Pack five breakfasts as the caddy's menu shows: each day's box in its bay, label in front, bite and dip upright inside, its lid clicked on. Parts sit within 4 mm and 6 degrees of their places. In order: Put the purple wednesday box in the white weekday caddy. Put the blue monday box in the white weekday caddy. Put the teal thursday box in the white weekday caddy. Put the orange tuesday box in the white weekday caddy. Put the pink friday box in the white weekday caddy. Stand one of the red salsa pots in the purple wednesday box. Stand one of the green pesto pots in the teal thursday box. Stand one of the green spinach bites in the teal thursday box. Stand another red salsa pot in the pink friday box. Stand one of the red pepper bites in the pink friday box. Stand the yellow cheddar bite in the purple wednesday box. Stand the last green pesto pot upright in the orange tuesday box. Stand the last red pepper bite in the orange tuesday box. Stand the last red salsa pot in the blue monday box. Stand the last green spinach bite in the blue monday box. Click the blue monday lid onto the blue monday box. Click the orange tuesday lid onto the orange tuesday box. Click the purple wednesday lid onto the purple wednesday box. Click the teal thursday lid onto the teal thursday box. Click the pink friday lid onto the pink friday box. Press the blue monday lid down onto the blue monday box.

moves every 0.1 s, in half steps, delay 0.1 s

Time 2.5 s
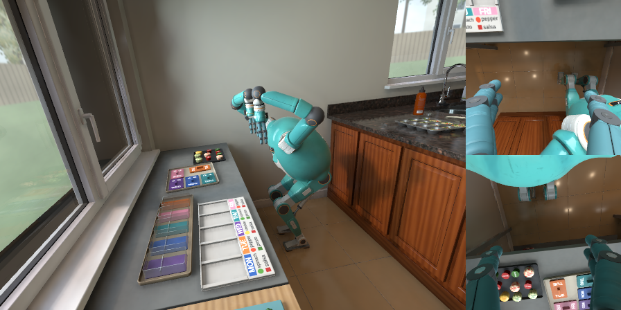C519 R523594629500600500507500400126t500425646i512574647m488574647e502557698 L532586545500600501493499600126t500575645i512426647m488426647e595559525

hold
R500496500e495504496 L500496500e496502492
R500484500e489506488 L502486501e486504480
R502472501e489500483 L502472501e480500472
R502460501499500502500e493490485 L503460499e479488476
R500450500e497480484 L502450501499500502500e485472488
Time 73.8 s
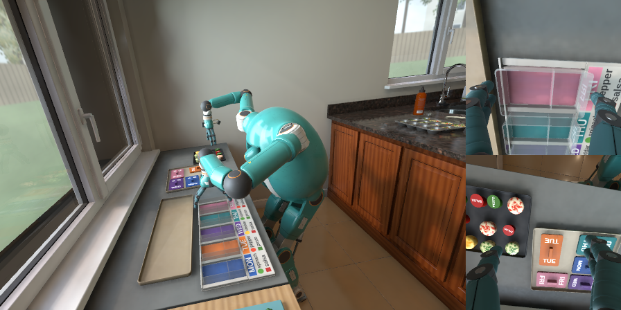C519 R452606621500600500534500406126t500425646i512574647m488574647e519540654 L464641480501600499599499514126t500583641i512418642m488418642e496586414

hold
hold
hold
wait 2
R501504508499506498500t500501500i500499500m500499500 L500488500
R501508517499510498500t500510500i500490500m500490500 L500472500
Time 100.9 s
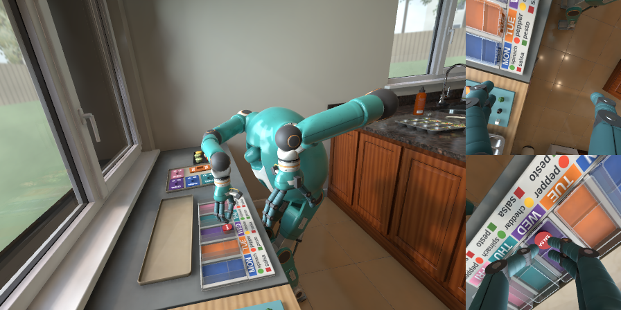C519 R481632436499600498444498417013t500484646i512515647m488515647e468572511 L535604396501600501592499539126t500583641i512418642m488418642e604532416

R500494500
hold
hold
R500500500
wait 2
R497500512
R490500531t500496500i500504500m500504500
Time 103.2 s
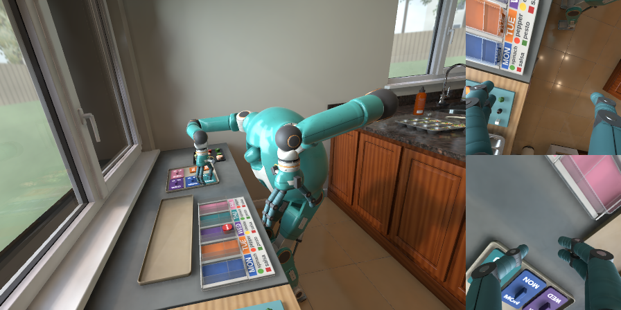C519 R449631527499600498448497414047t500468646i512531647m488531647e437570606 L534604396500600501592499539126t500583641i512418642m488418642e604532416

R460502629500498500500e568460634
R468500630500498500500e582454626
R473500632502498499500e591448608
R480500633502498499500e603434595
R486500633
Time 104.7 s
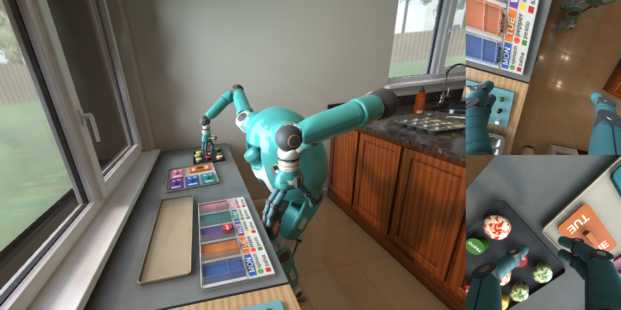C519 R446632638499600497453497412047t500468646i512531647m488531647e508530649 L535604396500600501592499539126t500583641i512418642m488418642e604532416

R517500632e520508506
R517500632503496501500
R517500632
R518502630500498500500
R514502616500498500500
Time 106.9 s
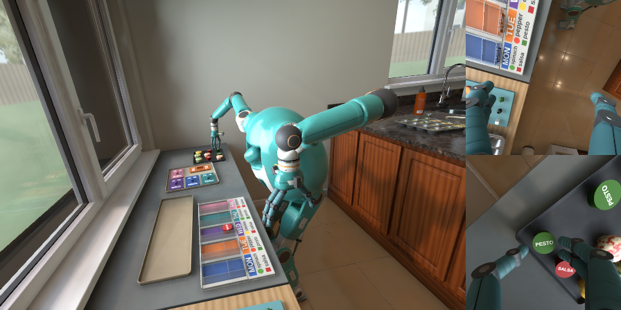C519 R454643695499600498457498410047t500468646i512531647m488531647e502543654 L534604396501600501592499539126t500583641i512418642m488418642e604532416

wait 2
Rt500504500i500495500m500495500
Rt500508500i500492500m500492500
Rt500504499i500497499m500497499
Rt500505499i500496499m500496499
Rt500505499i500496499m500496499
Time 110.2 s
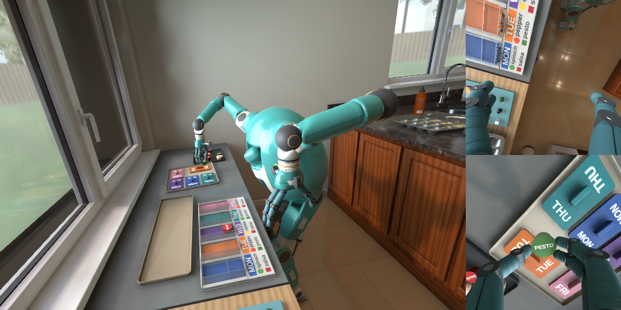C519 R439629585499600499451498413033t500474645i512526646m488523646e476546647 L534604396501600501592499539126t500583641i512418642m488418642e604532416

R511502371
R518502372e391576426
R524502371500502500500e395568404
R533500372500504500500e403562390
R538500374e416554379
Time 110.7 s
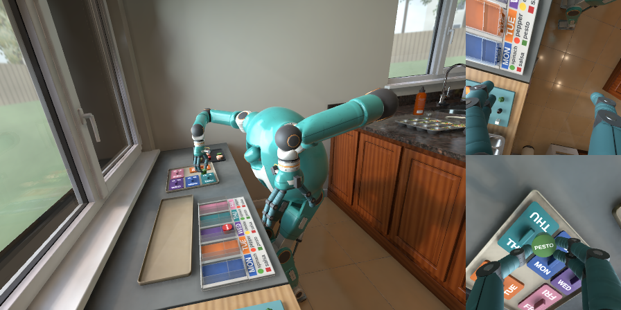C519 R444630549498600499449498414033t500474645i512526646m488523646e447567625 L534604396501600500592499539126t500583641i512418642m488418642e604532416

R542502377497502499500e431546373
R544498376497502499500e446536362
R546500375e459528356
R544500376500502500500
R544500376500504500500
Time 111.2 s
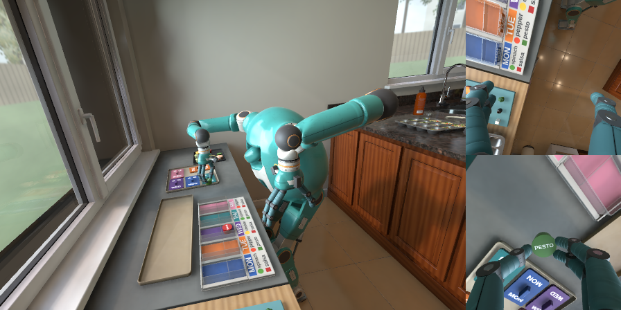C519 R456630515498600499447498415033t500474645i512526646m488523646e433576586 L534604396501600500592499539126t500583641i512418642m488418642e604532416

R544500376
R546500375497502499500
R546500377497502499500
R545500378
R543500379498502501500
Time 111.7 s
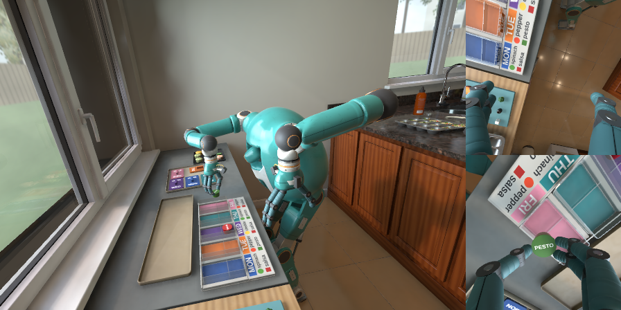C519 R468630481498600499445498416033t500474645i512526646m488523646e438578549 L534604396501600500592499539126t500583641i512418642m488418642e604532416

R538502394
R532504414497502499500
R519508444e529494452
R509508472
R503506488
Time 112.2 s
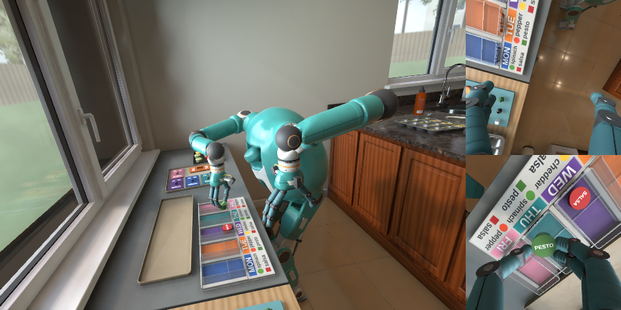C519 R475631461498600498444498417033t500474645i512526646m488523646e448577531 L535604396501600501592499539126t500583641i512418642m488418642e604532416

R502504495
hold
hold
hold
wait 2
R502512499502500499500
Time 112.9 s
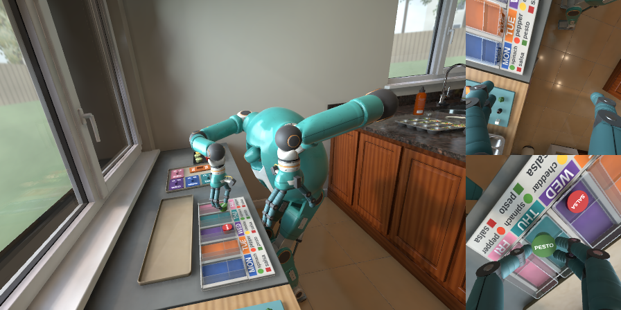C519 R475632460498600498444497417033t500474645i512526646m488523646e448577531 L534604396501600501592499539126t500583641i512418642m488418642e604532416

R502526499
R501532497
R501530497
R502526499
R500520500
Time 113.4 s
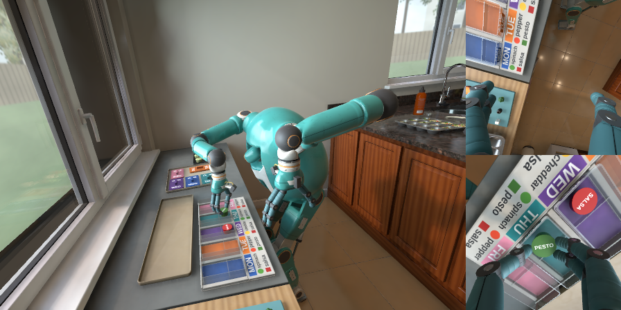C519 R476639459499600498444498417033t500474645i512526646m488523646e449581530 L534604396501600501592499539126t500583641i512418642m488418642e604532416

R500512500
hold
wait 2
Rt500502500i500498500m500499500
Rt500499500i500499500m500499500
Ri500501500m500501500
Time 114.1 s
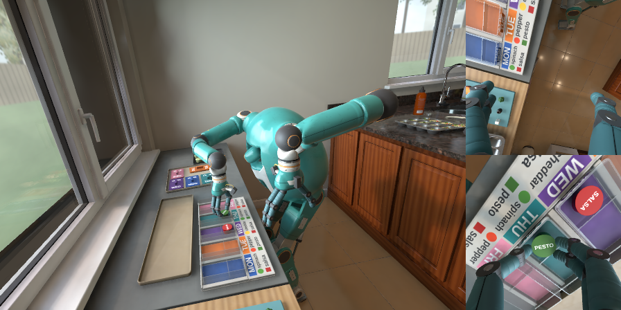C519 R476641459499600498444498417034t500474645i512526647m488523646e449582530 L535604396501600501592499539126t500583641i512418642m488418642e604532416

Rt500499500
hold
Rm500501500
Rm500502500
Ri500499500
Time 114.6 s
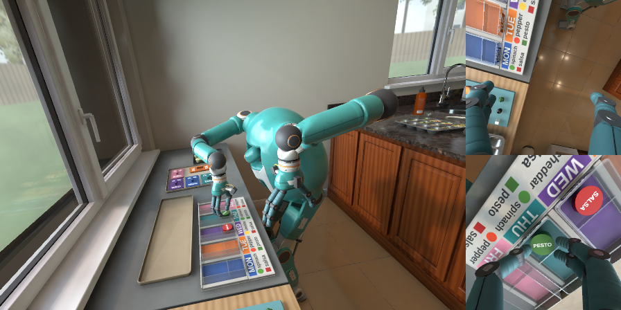C519 R476641459499600498444498417036t500473645i512527647m488524646e449582530 L535604396501600501592499539126t500583641i512418642m488418642e604532416

Rt500499500m500502500
hold
hold
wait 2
R500488500
R501470502
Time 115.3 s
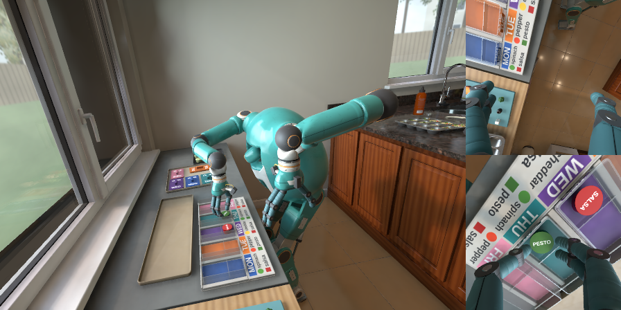C519 R476640459499600498444498417037t500472645i512526647m488526646e449582530 L534604396501600501592499539126t500583641i512418642m488418642e604532416

R499444503
R497428512500498500500t500496500i500505500m500505500
R484438548500490500500t500490500i500511500m500511500
R471464587500484500500i500510500e451482576
R465488614502480499500
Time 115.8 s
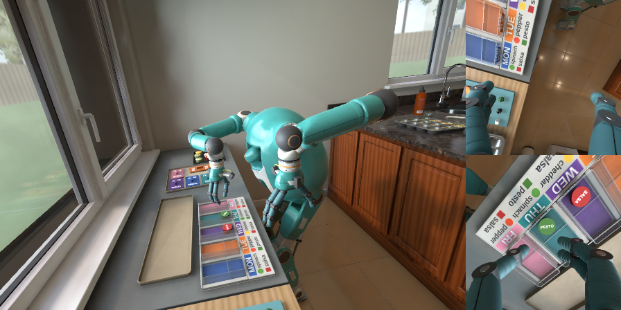C519 R472625470498600498450497414053t500465646i512534647m488534646e442575539 L535604396500600501592499539126t500583641i512418642m488418642e604532416

R463502624502478499500
R460510627500478500500
R460512627500478500500
R460512629502476499500
R460512629503476501500e494494640
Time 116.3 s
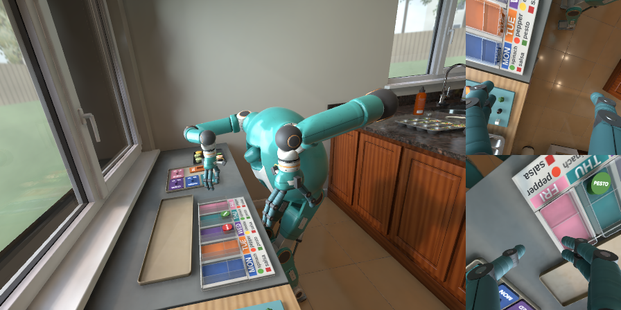C519 R462627504499600497469497405057t500462645i512537647m488537646e433577574 L534604396500600501592499539126t500583641i512418642m488418642e604532416

R460512627503478501500e507486645
R461512626502478499500e522484645
R463512625502476499500e538478645
R461510626502476499500
R462506628502478499500
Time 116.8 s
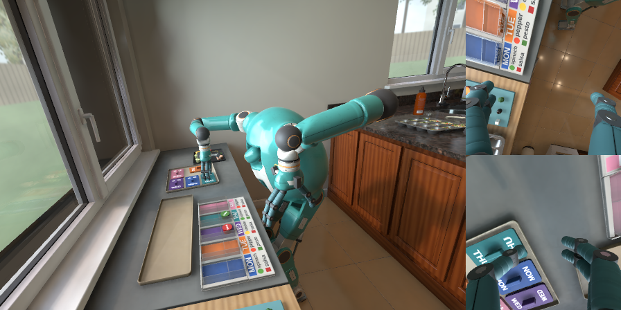C519 R451630539500600498491498400058t500462645i512537647m488537646e441571615 L534604396500600501592499539126t500583641i512418642m488418642e604532416

R464506627502478499500
R464506627501476502500
R464506627501476502500
R464504627500476500500
R466502626502476499500
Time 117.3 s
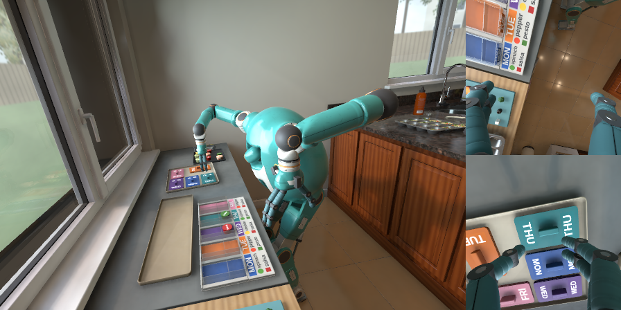C519 R442632575501600497512497401058t500462645i512537647m488537646e468554644 L535604396500600501592499539126t500583641i512418642m488418642e604532416

R466500626502476499500
R466500626500476500500
R467500628501478502500e566450510
R467500628501476502500e551466506
R466500626500476500500e535478504
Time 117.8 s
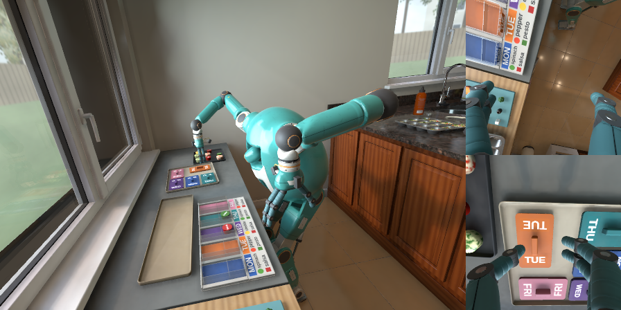C519 R433632610500600498533498406058t500462645i512537647m488537646e487538648 L535604396501600501592499539126t500583641i512418642m488418642e604532416

R467502628500476500500
R467502628501476502500
R469502627500476500500
R466500626500476500500
R467500624501476502500
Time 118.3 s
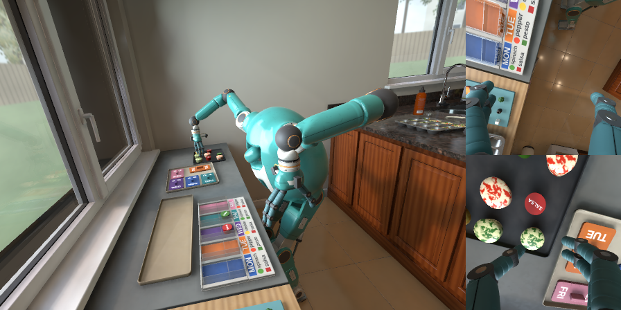C519 R425632646502600498553497415058t500462645i512537647m488537646e489538649 L535604396501600501592499539126t500583641i512418642m488418642e604532416

R469500610501478502500
R476500589503482501500
R483500560503488501500
R491500534
R496502517501498502500
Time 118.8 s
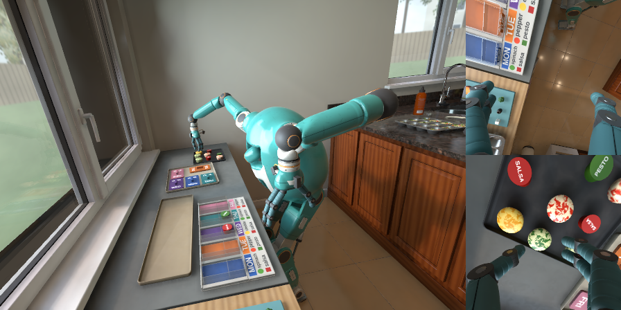C519 R419632667501600498564498423058t500462645i512537647m488537646e484543649 L534604396501600501592499539126t500583641i512418642m488418642e604532416

R499500507
R499500503500498500500
R499500503
hold
hold
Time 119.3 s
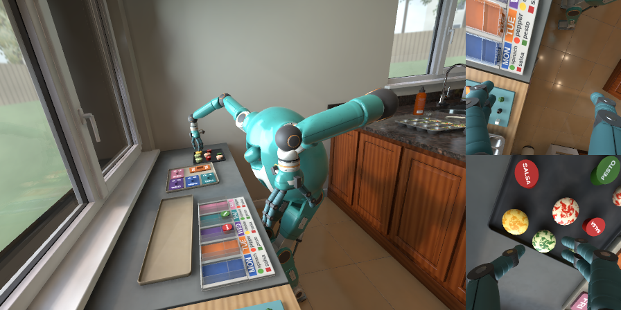C519 R419632669501600498565498424058t500462645i512537647m488537646e484543649 L534604396501600501592499539126t500583641i512418642m488418642e604532416

hold
R499512498
R499528498
R497540499
R498544501
R500538500
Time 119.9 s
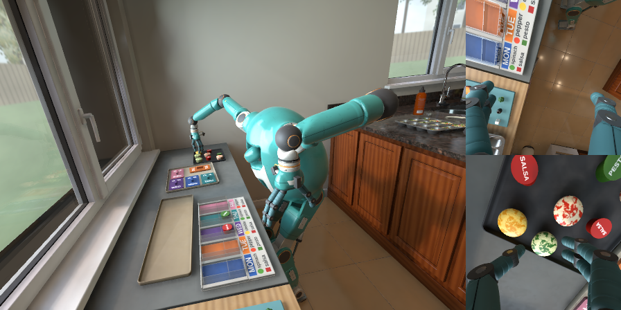C519 R419639668501600498565498424058t500462645i512537647m488537646e481546649 L535604396501600501592499539126t500583641i512418642m488418642e604532416

R499528498
R500514500
hold
hold
Rt500504500i500496500m500496500
Rt500505500i500495500m500490500
